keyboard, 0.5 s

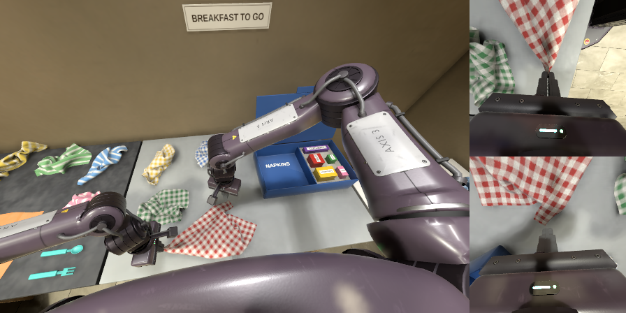R -35 603 270, 0 100 1, -95 0 30, 0. L -255 619 84, 1 100 0, 13 0 -99, 2. Base. Head -8 52. Camera 670, 0 79 61, 100 0 0

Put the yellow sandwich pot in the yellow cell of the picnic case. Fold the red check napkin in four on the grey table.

R> d2 f7 s4 e9 z40 L> x2
